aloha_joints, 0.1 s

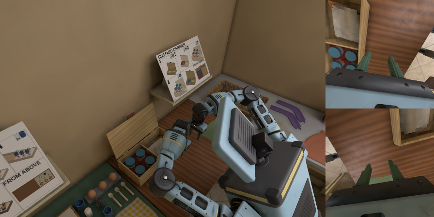R joints 154 25 -110 97 -65 80 156, 509 -98 186, 5 0 -100, 100 0 5, 49. L joints 140 22 -92 95 104 -92 -17, 510 65 187, 6 0 -100, -100 -1 -6, 48. Torso joints 336. Base. Camera 82 678 1141, 51 -57 -65, -74 -67 0
[2.444, 0.386, -1.603, 1.650, 1.817, -1.613, -0.298, 0.44, 2.683, 0.430, -1.921, 1.701, -1.128, 1.403, 2.723, 0.44, 0.336, 0.000, 0.000, 0.000]

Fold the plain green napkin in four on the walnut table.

[2.445, 0.412, -1.615, 1.751, 1.841, -1.591, -0.228, 0.44, 2.697, 0.510, -1.936, 1.834, -1.131, 1.385, 2.767, 0.44, 0.336, 0.000, 0.000, 0.000]
